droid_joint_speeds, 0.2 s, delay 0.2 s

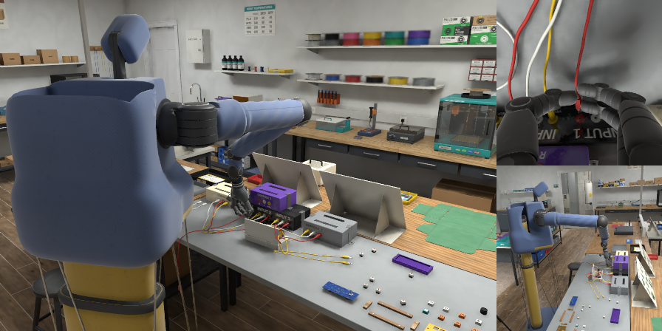R joints 89 33 -123 98 -58 -18 101, 768 -233 30, 18 -12 -98, 60 80 1, 2, tips 0 -15 159, 15 6 160, -15 13 160. Torso joints 908. Base. Camera -1071 -642 890, 93 19 -30, 20 -98 -1

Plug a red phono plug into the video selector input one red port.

[0.00, 0.00, 0.01, -0.04, 0.01, 0.02, -0.04, 1.00, 0.000, 0.000, 0.000, 0.000, 0.000, 0.000, 0.000, 0.000, 0.000, 0.000, 0.000, 0.000, 0.00]
